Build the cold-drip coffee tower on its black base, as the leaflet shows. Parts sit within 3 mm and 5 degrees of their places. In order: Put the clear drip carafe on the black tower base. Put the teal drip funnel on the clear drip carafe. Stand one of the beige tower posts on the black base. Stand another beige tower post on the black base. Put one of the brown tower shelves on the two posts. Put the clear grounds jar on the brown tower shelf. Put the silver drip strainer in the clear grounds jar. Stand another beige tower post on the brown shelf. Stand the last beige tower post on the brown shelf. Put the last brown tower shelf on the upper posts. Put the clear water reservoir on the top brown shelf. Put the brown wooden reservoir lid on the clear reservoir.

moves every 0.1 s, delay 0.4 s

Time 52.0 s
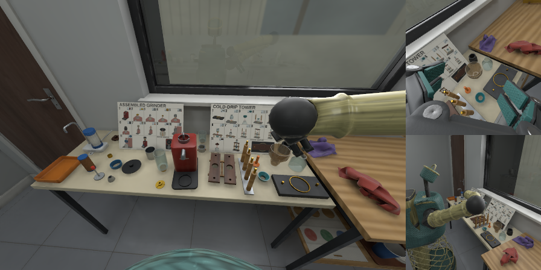C537 R577574346552563557537543418112e654512264

hold
R500498500
R500495500e500495500
R499490500e500489501
R499485500e500484501
R499481500e500481500
R500477500e500478499
R500473499e500476498
R499473500e500476498
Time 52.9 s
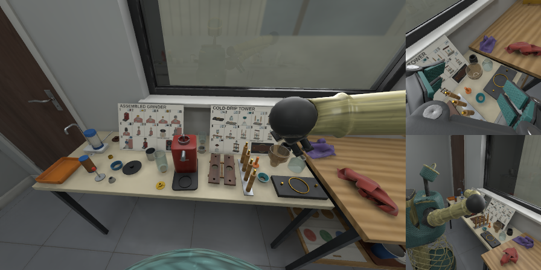C537 R577574346552563557537543418112e653512264

R499477500e500478500
R499478500e500479500
R500480500e500480500
R500479500e500480500
R500478500e500479500
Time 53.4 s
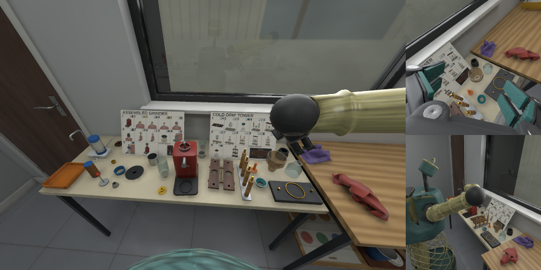C537 R577572346552563557537543418112e654512263

R499479500e500478501
R499478500e499478500
R499479500e500479500
R500479500e500479500
R500479500e500479500
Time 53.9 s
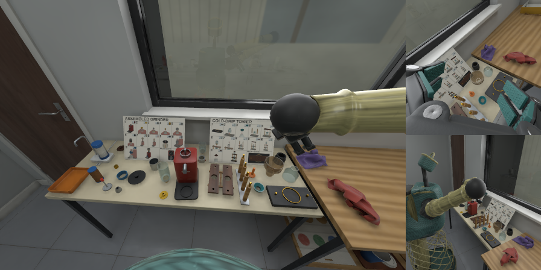C537 R577572346552563557537543418112e654512263

R500480500e500480501
R499479500e500479501
R499478500e499478500
R499478500e499479499
R500481500e500481500
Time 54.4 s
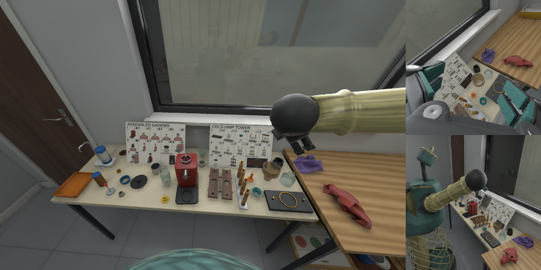C537 R577572346552563557537543418112e653512263

R500481500e500480501
R500480500e500479501
R499481500e500479502
R499486500e500482503
R499491500e500489502
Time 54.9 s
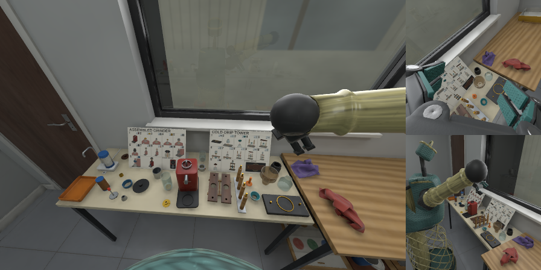C537 R577572346552563557537543418112e653512263

Re500496500
hold
hold
hold
hold
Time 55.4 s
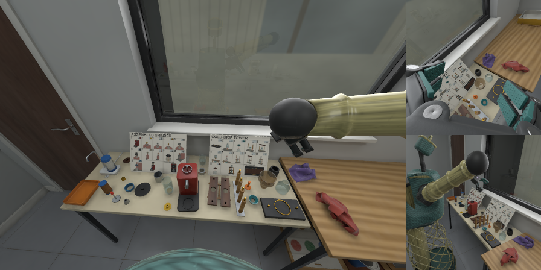C537 R577574346552563557537543418112e654512264

hold
R500500501
R501502503499499500500
R502506507499498500500
R504511511498497501500
R506515514497496501500e509516503
R509518517497495501500e511520503
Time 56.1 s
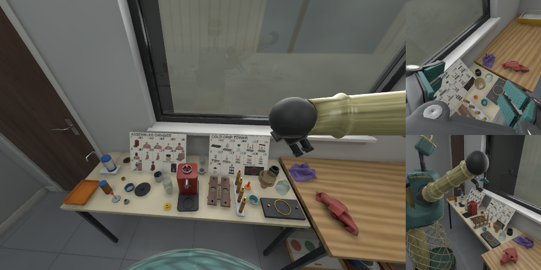C537 R577574346552563557538543418112e653512264

R510522520497494501500e512522503
R512526522496493500500e512525504
R515530524496493500500e513528503
R517535524496492500500e515531501
R520539524496491500500e515532499
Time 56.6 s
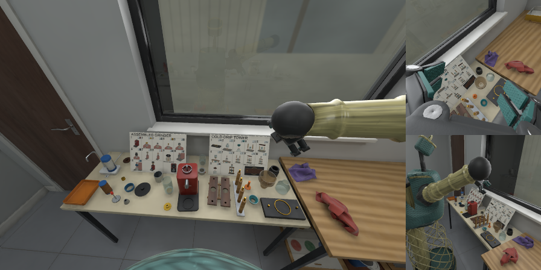C537 R581584355546567558544539419112e658520266

R522542523496490499500e515534498
R524546522495490498500e515538498
R525550519495490498500e515537495
R527552517496490497500e515536492
R529553513496489496500e513536491
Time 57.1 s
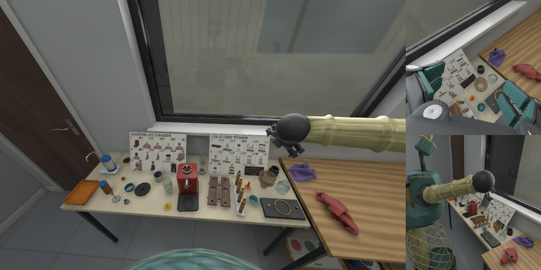C537 R590601366539572558554533423112e664533267

R529555509496489496500e513536489
R528555506496489496500e512532487
R528554502496490495500e510531488
R527553498496490495500e509530487
R526550495497491495500e508527486
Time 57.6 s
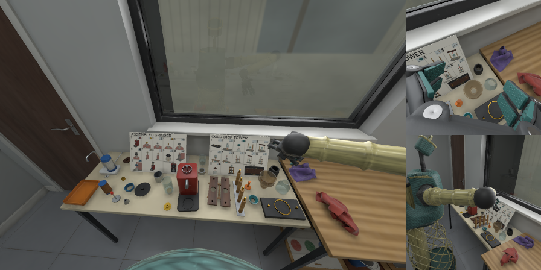C537 R606632376532576557571521433112e672556264

R523547493497491495500e507526486
R521542492497492495500e506522487
R518536491497493496500e505517488
R515531491497494497500e504512490
R511525492498495497500e503511492
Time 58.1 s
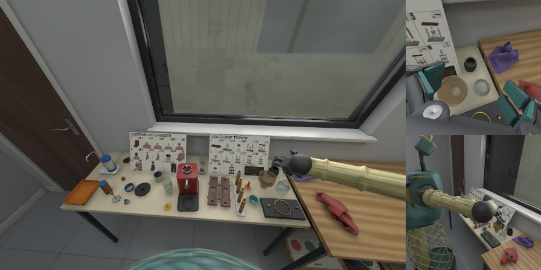C537 R620657375529577557583510444112e676568259

R508518494498496498500e502508494
R505511496e501507496
R503504498500499499500
hold
R499500500
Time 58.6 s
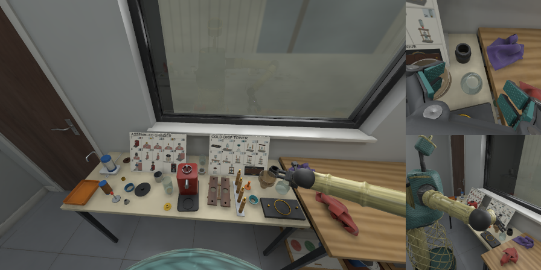C537 R628675371527578556589501455112e678577254

hold
hold
hold
hold
R499498500
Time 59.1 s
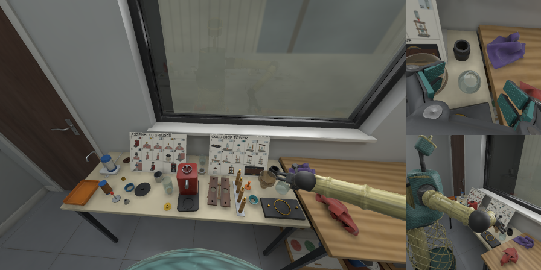C537 R629677370527578556590500456112e679579252

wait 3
R499500500499500500460
R499500500499500500460
R500499500500500500460
R500499500500500500463
hold
